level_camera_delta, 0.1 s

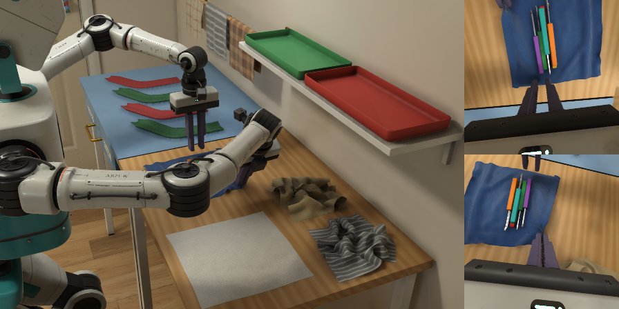R 26 756 1180, -20 86 47, 90 -3 43, 4. L -102 732 1328, 0 100 0, -90 0 -44, 19. Base. Camera 1554, 0 50 87, 100 0 0

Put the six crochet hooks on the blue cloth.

R500500500500500500502 L500507498500499500497 B500500500
